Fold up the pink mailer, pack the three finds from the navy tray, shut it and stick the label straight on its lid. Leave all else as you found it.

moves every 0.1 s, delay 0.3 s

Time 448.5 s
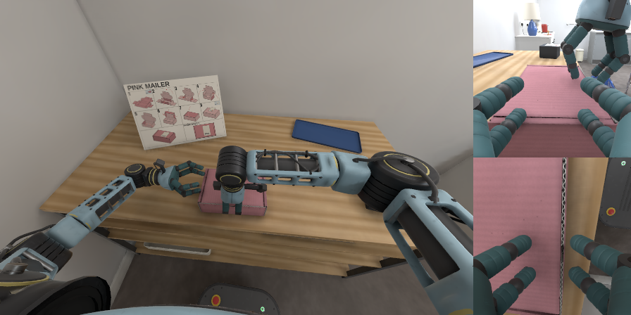C548 R505620317498598518493517402019t519480628i519515627m481515627r481484628e581563293 L472619335600504494494500400051t519534631i519466631m481466631r481534631e400596266 E508548

R581506510510505503500 L528492514504500543500t500495500i500505500m500505500r500495500
R581511510508506501500r500491503 L527494514505499541500t500495500i500505500m500506500r500495500
R580513508508506499500 L519496510505498530500t500495500i500505500m500506500r500494500
R581514506508506497500 Lt500495500i500505500m500506500r500494500
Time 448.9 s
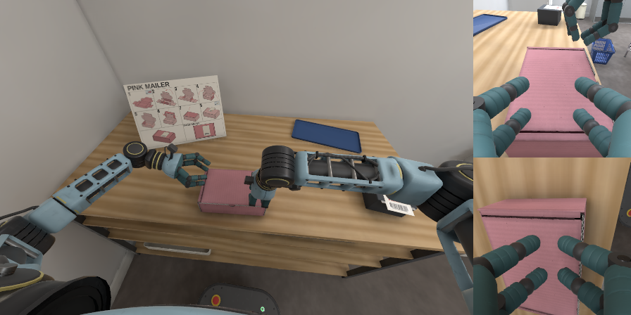C548 R531618321492594533485532406025t519479631i519520630m481520630r481481631e605561282 L480615340586550492492499400039t519527631i519472631m481472631r481529631e396585275 E508548

R581515503508506496500 Lt500495500i500505500m500506500r500494500
R581514500508505495500 Lt500495500i500505500m500506500r500494500
R580514497509505495500 Lt500495500i500505500m500506500r500494500
R580514495510505494500 Lt500495500i500505500m500506500r500494500
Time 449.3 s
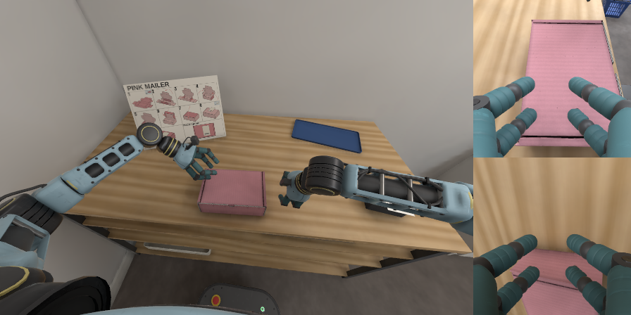C548 R557622324496591541480540411027t519478631i519522631m481522631r481478631e622561263 L483615342574567496494501400027t519521631i519478631m481478631r481522631e398582281 E508548

R580512492512505494500 Lt500495500i500505500m500506500r500494500
R576510489512505493500 Lt500495500i500505500m500506500r500494500
R555507490509503495500 Lt500495500i500505500m500506500r500494500
R531503493 Lt500495500i500505500m500506500r500494500
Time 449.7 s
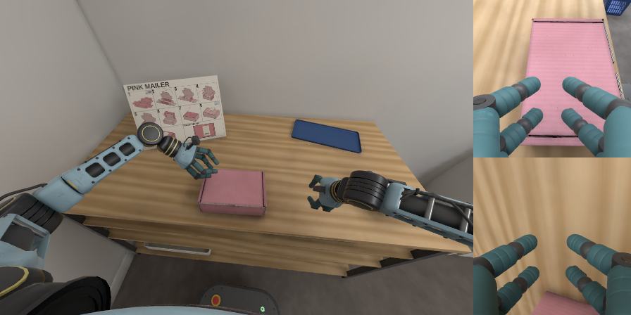C548 R583627323504586551478551417027t519478631i519522631m481522631r481478631e630559243 L483615342574567496494501400016t519515631i519483631m481485631r481515631e398582281 E508548

Lt500495500i500505500m500506500r500494500
R503500499501501499500 Lt500495500i500505500m500506500r500494500
Lt500495500i500505500m500505500r500494500
R499499499 Lt500496500i500505500
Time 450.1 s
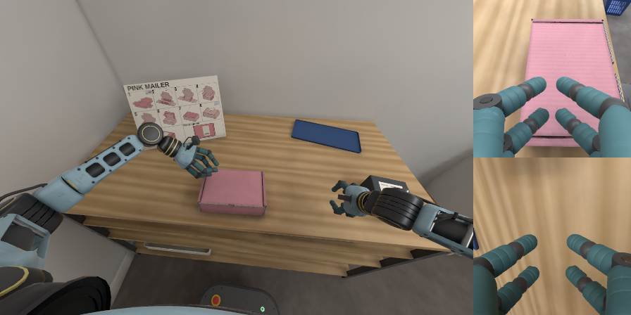C548 R594628321507582556478557420027t519478631i519522631m481522631r481478631e632557232 L483615342574567496494501400006t519510631i519488631m481491631r481510631e398582282 E508548

R499499499 Lt500497500i500505500m500503499
Lt500493496i500511495m500513494r500488494
Lt500491496i500512494m500514493r500486493
R499499500 L499500500t500496498i500504498m500506497r500494497
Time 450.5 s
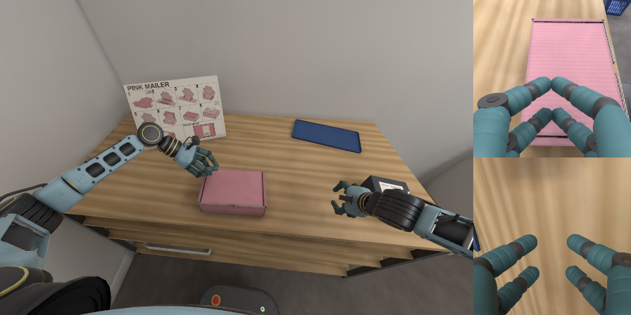C548 R594628321508582557478557421027t519478631i519522631m481522631r481478631e632557231 L483615342574567496494501400000t519506632i519492632m481493632r481507632e398582281 E508548

Lt500496499i500505498m500507497r500493497
R499499500 Lt500497499i500505498m500506497r500494497
hold
Li500505498m500506497r500494497
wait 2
Lt500497498
